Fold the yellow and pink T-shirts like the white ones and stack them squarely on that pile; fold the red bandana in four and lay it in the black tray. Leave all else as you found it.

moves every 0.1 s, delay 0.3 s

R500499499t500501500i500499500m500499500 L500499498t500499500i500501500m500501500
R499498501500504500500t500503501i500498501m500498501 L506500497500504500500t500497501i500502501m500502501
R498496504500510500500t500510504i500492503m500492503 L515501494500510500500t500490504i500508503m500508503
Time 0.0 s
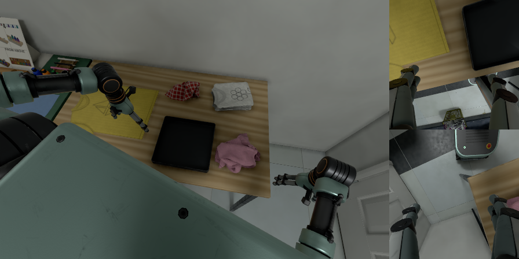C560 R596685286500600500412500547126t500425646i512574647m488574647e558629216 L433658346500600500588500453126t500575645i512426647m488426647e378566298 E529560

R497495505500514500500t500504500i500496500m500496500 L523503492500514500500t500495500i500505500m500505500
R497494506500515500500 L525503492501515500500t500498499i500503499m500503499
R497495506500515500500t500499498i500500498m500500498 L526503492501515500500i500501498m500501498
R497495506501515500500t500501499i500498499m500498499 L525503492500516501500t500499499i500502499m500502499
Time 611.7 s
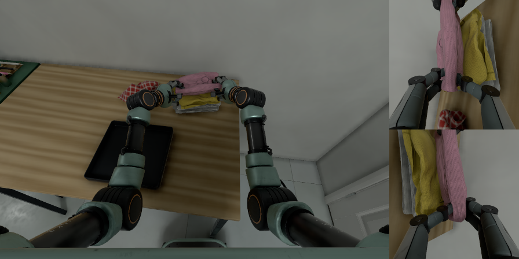C554 R519634398463548579493413549000t500494642i512510646m488509646e545620273 L481638395547549573505582442003t500508642i512487646m488487646e451620272 E500554

R500504497496500500500 L500504497496500499500
R501505497496500499500 L500504497496500500500
R500504497497500499500 L500504496497500500500
R500504497497500500500 L501504496497500500500
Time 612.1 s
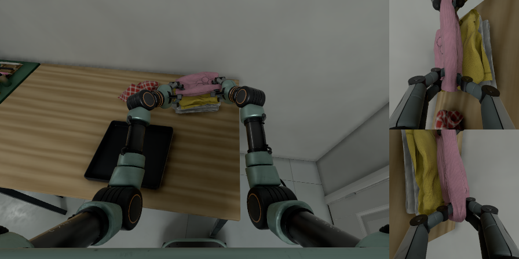C554 R519635398463551578493415552000t500494642i512510646m488509646e545620274 L482640394547551572505580440003t500508642i512487646m488487646e451620272 E500554

R500504497497500500500 L500503496497500500500
L500501498
R500500498499500500500 L500501499499500500500
hold
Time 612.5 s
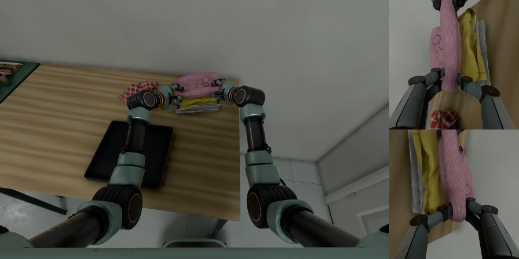C554 R519638397464555575492418556000t500494642i512510646m488509646e545619274 L482642393547554570505577436003t500508642i512487646m488487646e451620273 E500554

hold
R500498499t500517491i500484492m500483492 L500497498t500482490i500519491m500519491
R500497499t500514493i500486494m500486493 Lt500483492i500518492m500518492
Rt500509496i500490496m500490495 Lt500488495i500514494m500514494
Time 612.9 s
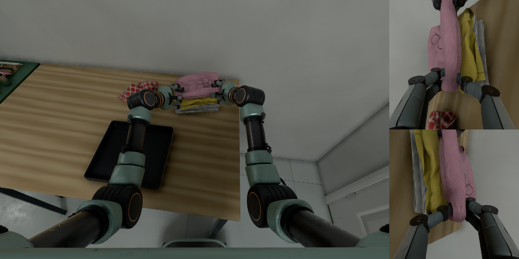C554 R519638396464557574492419558000t500494642i512510645m488509646e545619274 L482643393547556569506576435003t500508642i512487646m488487646e451619273 E500554

Rt500499501i500498499m500498499 L500498499t500499500i500506498m500505498
Rt500492503i500503501m500504501 Lt500506503i500501500m500499500
Rt500491503i500504501m500504501 Lt500507503i500499500
Rt500492502i500504501m500505501 Lt500506502m500499500
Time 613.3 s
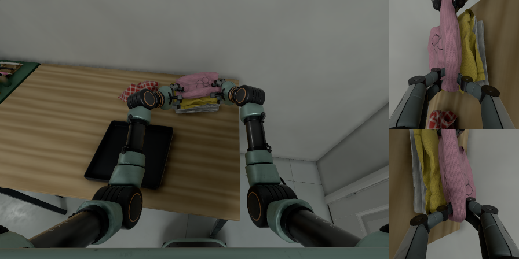C554 R519638396464557574492419558000t500493643i512510646m488510646e545619274 L482642392547556569506576435004t500508643i512487646m488487647e451619273 E500554

Rt500494501i500505500m500505500 Lt500507501i500496500m500496500
Lt500505500i500497500
Lt500502500
Lt500499499m500499500
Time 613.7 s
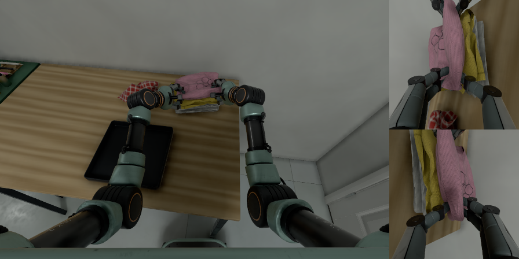C554 R519638396464557574492419558013t500484646i512514647m488514647e545619275 L482642393547556569506576435013t500516646i512486647m488486647e451619273 E500554

Rt500497499i500503500m500504500 Lt500502500i500497500m500497500
Ri500503500m500503500 Lt500502500
Rt500498500
hold
hold
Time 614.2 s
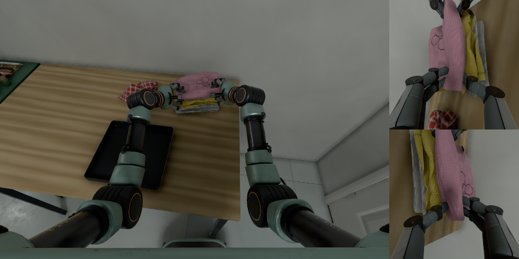C554 R519638396464557574492419558019t500481646i512517646m488517647e545619275 L482642393547556569506576435020t500519646i512482647m488482647e451619273 E500554

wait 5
R501498496 L500499496
R501497492 L501498492500501499500
R502497490 L501497490
R501496490 L500495490500501499500
R502495490 L500495490499502499500
R502495490 L500495490499502499500
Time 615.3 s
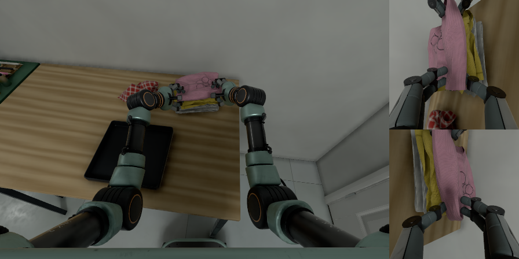C554 R520638395464557574492419558024t500479646i512520646m488520647e545620273 L482642391548555568506575435024t500521646i512480647m488480647e451620272 E500554

R502494490 L500494490500502499500
R503493490 L500493489500502498500
R503491489 L499491488500502498500
R503489489 L498489488500502498500
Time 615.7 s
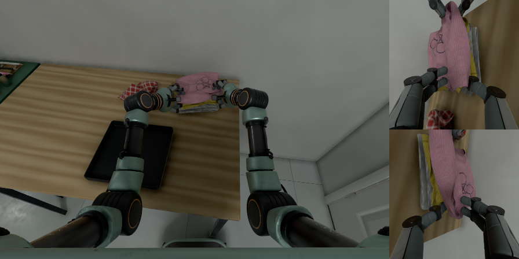C554 R521636391464557574492419558024t500479646i512520646m488520647e544621270 L482640387550555567505575434024t500521646i512480647m488480647e451621270 E500554

R503488488 L498487488500502499500
R504486488 L498486488500502499500
R505484489 L499485487500502498500
R505484489 L499485488499502498500
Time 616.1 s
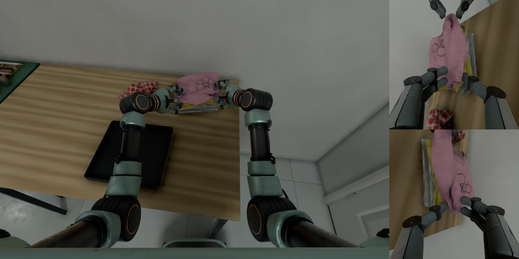C554 R522633387464556574492419558024t500479646i512520646m488520647e544623267 L482637383553554565505575434024t500521646i512480647m488480647e450623267 E500554

R503490492 L499489492
R501496497 L499495497500501500500
L500499499
hold
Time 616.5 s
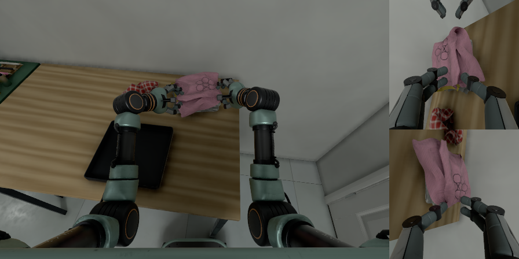C554 R524627383464556574492419558024t500479646i512520646m488520647e545624265 L481631378556553564505574433024t500521646i512480647m488480647e449624265 E500554

hold
hold
hold
hold
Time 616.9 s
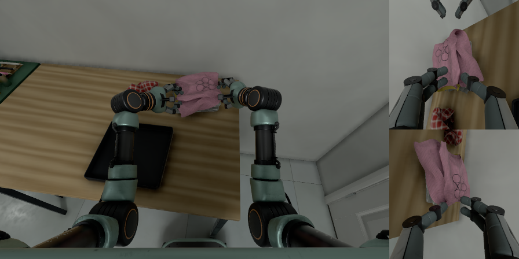C554 R524627382464557574492419558024t500479646i512520646m488520647e545624265 L481630377556553563505574433024t500521646i512480647m488480647e449624265 E500554

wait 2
L500504503499499500500t500501500i500499500m500499500
L499508506498498500500t500502500i500498500m500498500
L499510508498498501500
L499510509498498501500i500498500m500498500
L500510508498497501500
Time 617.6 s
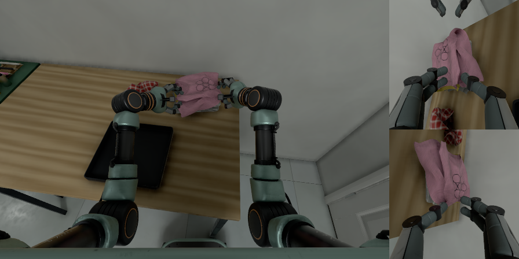C554 R524626382464557574492419558024t500479646i512520646m488520647e545624265 L481632379556554563505574432024t500521646i512480647m488480647e449624265 E500554

L500510507498497501500t500501500
L500510508498498501500i500499500m500499500
L499508508498498501500
L499505504
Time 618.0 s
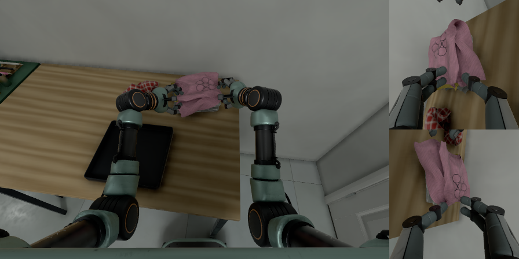C554 R524627382464557574492419558024t500479646i512520646m488520647e545624265 L481637382553557563507571430028t500523646i512478647m488478647e449623268 E500554

hold
L500499499
hold
hold
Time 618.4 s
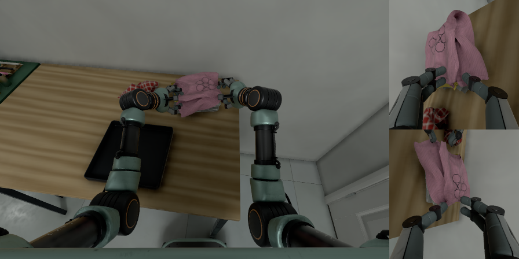C554 R524627382464557574492419558024t500479646i512520646m488520647e545624265 L481640385551559563508570429029t500524646i512477647m488477647e449621270 E500554

L501501501
L502502502
L503503503
L504503503
L504503502
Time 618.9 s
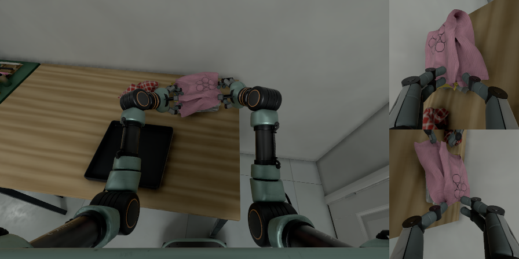C554 R524626382464557574492419558024t500479646i512520646m488520647e545624265 L481640386551559563508570429029t500524646i512477647m488477647e449621270 E500554

L503503502
L503503502
L503502502
L502501501
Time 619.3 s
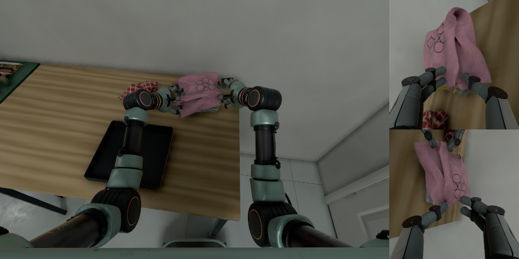C554 R524626382464557574492419558024t500479646i512520646m488520647e545624265 L482642387551559563508570429029t500524646i512477647m488477647e450621271 E500554

hold
hold
hold
hold
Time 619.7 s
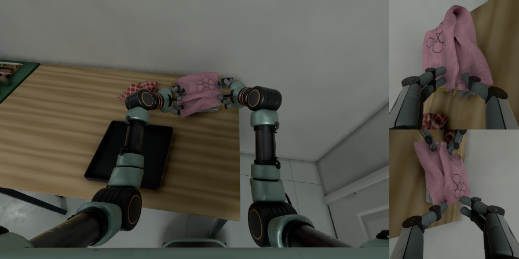C554 R524626382464557574492419558024t500479646i512520646m488520647e545624265 L483643388551559563508570429029t500524646i512477647m488477647e451620272 E500554

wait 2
Lt500497499i500502499m500502499
Lt500494498i500505499m500505499
Lt500498500i500501500m500501500
Lt500492498i500506499m500506499
Lt500485494i500512496m500512496
Lt500482493i500514495m500514495
Lt500485493i500513495m500513495
Lt500493498i500507498m500507498
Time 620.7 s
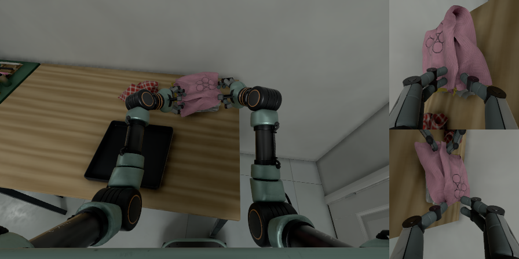C554 R524626382464557574492419558024t500479646i512520646m488520647e545624265 L483643388551559563508570429022t500519645i512480646m488480646e451620272 E500554

Lt500493497i500507498m500508498
Lt500493498i500506499
Lt500486493i500512496m500513495
Lm500514495
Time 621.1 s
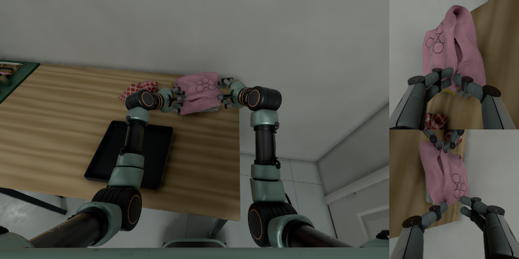C554 R524626382464557574492419558024t500479646i512520646m488520647e545624265 L483643388551559563508570429000t500507640i512490643m488489643e451620272 E500554

Lt500483491i500514494m500516494
Li500514494m500516493
Lt500482490m500517492
Li500514493
Li500515493
Lt500482490
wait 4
L500495501
L500492502
L500490503
L500490502
L500490502
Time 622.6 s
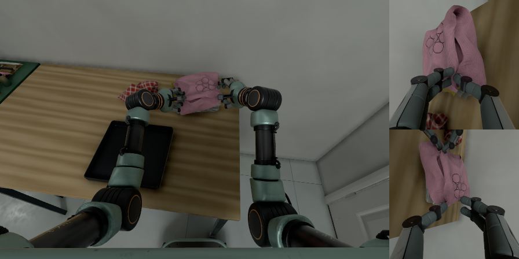C554 R524626382464557574492419558024t500479646i512520646m488520647e545624265 L483643388551559563508570429000t500507642i512492644m488490645e451620272 E500554

L500490502
L499490503
L499491503
L500494501t500482490m500517492
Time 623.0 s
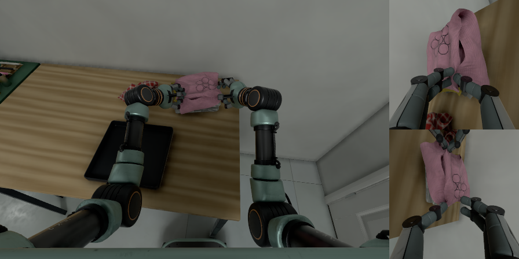C554 R524626382464557574492419558024t500479646i512520646m488520647e545624265 L483639390551559563508570429000t500507642i512492644m488490645e451619274 E500554

hold
hold
hold
L500495501i500514493
